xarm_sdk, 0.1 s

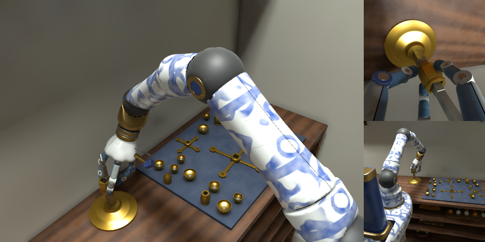R 632 27 118, 14 40 -91, 32 85 42, 34, tips 0 -19 147, 26 11 153, -24 13 153. Base. Camera 54 382 802, 53 -60 -60, -77 -64 -3
arm.set_servo_cartesian([632.0, 27.1, 117.7, 155.0, -0.4, 159.2])
arm.set_gripper_position(201)
arm.move_thumb(0.0, -18.9, 146.6)
arm.move_index(26.4, 11.3, 152.8)
arm.move_middle(-23.7, 12.5, 152.6)
base.move(0.0, 0.0, 0.0)

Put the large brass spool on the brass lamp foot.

arm.set_servo_cartesian([631.6, 25.5, 115.2, 155.9, -0.7, 159.2])
arm.set_gripper_position(113)
arm.move_thumb(0.0, -19.1, 146.7)
arm.move_index(15.3, 11.3, 150.5)
arm.move_middle(-14.7, 11.7, 150.5)
base.move(0.1, 0.1, 0.0)
